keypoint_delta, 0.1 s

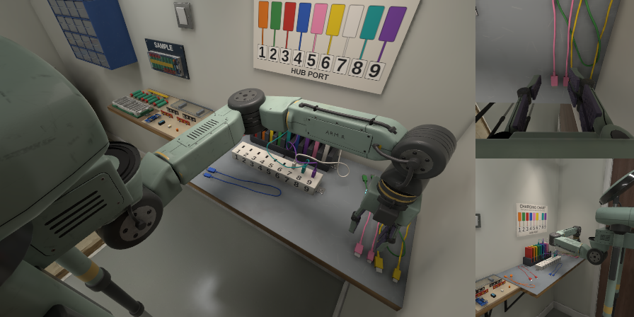R 284 479 267, 0 100 0, 81 0 -58, 49. Base. Camera 534, -3 66 75, 100 4 0

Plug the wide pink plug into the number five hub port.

R506521513520500484479500516
